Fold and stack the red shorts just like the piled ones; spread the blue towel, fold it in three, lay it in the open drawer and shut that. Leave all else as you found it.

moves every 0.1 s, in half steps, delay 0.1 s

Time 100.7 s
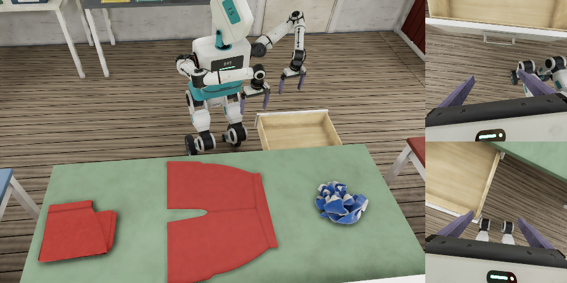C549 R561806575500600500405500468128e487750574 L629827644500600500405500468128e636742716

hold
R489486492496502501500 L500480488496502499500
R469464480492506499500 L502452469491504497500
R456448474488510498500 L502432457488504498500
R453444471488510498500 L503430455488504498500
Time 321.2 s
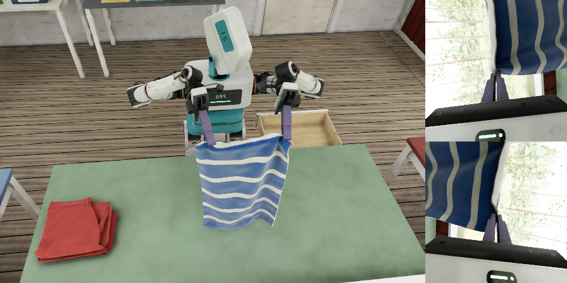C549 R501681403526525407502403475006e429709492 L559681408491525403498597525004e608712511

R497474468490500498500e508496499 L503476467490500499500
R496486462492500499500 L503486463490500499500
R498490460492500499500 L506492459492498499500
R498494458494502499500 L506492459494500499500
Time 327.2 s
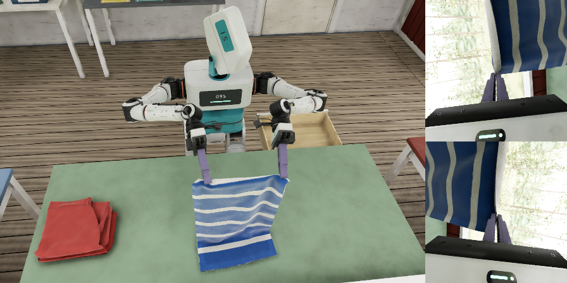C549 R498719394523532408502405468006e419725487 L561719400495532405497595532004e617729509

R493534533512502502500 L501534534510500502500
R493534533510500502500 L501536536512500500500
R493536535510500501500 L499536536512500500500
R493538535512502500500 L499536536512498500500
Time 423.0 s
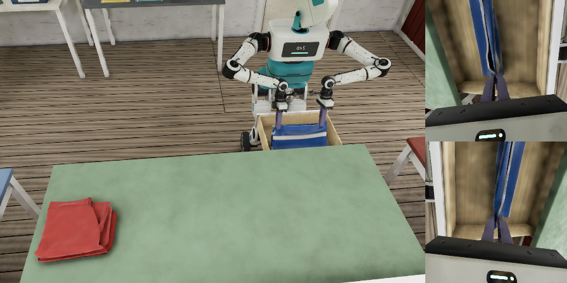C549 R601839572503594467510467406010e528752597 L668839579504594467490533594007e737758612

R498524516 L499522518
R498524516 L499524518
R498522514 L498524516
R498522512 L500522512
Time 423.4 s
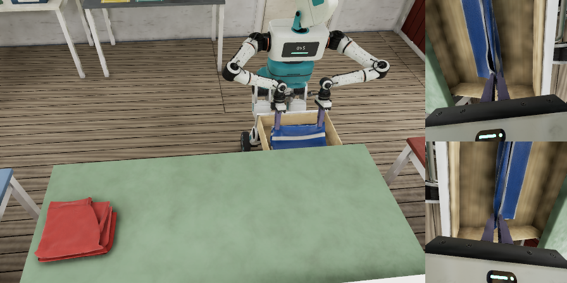C549 R601844576503594467510467406010e528755597 L667844582503594467490533594007e737761612

R498520512500500500500 L500520512
R498522512502500500500 L500522512502500500500
R499522510 L500522512
R499520510 L499520510
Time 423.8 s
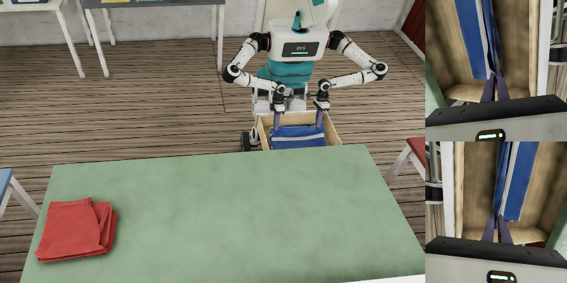C549 R601849579503595468510468406010e528759597 L667849585504595468490532594007e736764612

R498518510502500502500 L499518508502500500500
R497516507 L499516506
R499514504502502500500 L499514506502500502500
R499514506502502500500 L501514506504500501500
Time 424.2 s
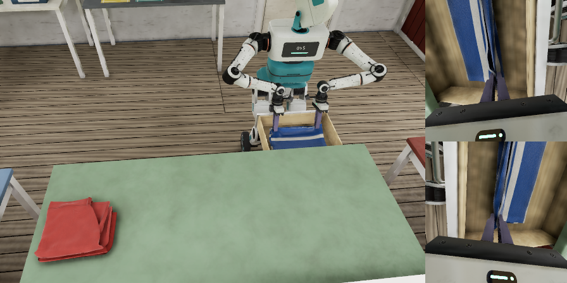C549 R600853580503595469510469405010e529761597 L667853587504595469490531595007e736766612

R499514506504500499500 L501514506
R499512506 L499512506502500500500
R499508504 L501508504
hold
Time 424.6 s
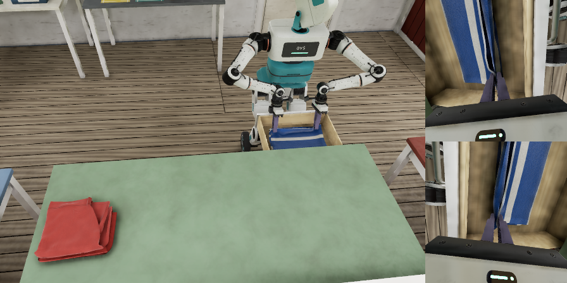C549 R600856582503596472509471405010e529763597 L667856588503596472490528595007e736768612

hold
hold
R500500500500500502510 L500500500500500500511
R500502502504500501508 L500502500504500499500
R501502504506500501514 L500504502506500501517
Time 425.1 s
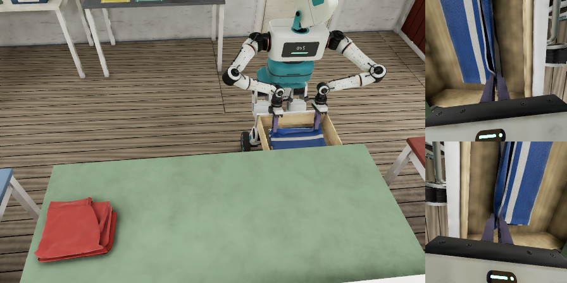C549 R600856582502596472510472405010e529763597 L667856589503596472490528596007e736768612

R501502506508500501500 L499502506506500501500
R501500508508500501510 L499500508508500501506e497490496
R499500506508500501500 L499500506510500501500
R499500506510500501507 L499500506510502501506
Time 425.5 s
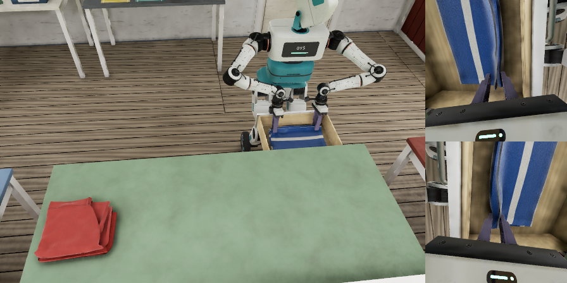C549 R600856584502598478510478403030e530762597 L667856590502598478490522597030e736766612

R499498508512500502500 L499498506510500501500
R499496508512500502504 L499498506512500500504
R501498506510500501500 L499498506512500502500
R501498506510500501500 L499496506509500503500
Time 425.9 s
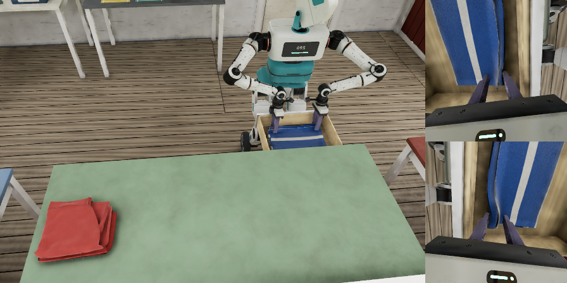C549 R600856585501599486510486402041e530761596 L666856591502599485490515598040e735766612

R501494506508500501500 L499494506506500501500
R499492504e502488498 L499492506506500499500
R499486504504500499500 L501484504504500499500
R499478504506500499500 L501478504504500501503
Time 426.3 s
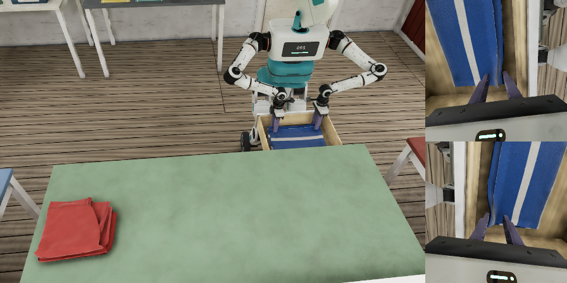C549 R600855586500600491510491401041e530759596 L666855593501600492490508599040e736764612

R500476502 L500476502
R500476502502500502500 L500478502502500500500
R500476500 L500478502
R500478500 L500476500502500500500
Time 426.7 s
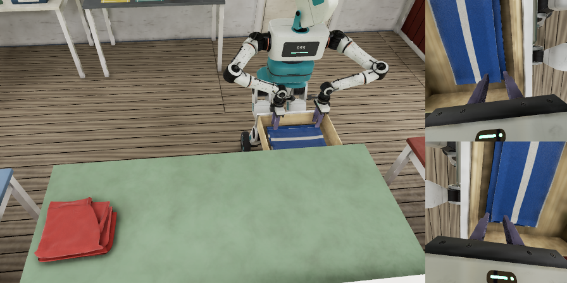C549 R600849587500600494510494401041e530756596 L666850593501600494490506599043e737761612

R500478502502500500500 L500478500
R500476500 L500476500502500500500
R500468498 L500468500
R500460498 L500460498
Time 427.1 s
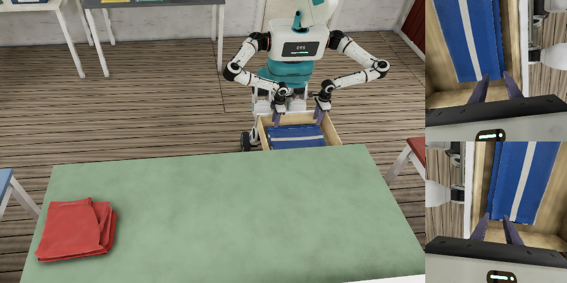C549 R600844587500600495510495401041e529753596 L666844593501600495490505599043e737758612

R500456498 L500456498
R501456496 L499454496
R501456496 L499456496e500470498
R499458496e500470502 L502458498
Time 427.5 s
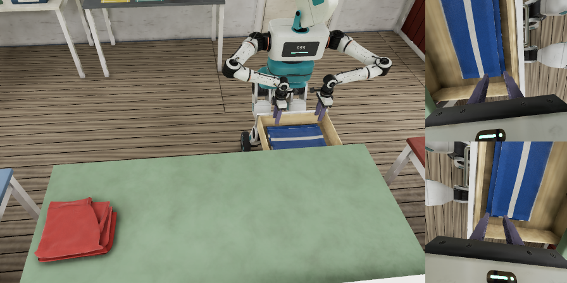C549 R600834586500600495510495401041e527748597 L666834592501600495490505599043e738753612

R500474498e498480502 L500474500
hold
hold
L500500498
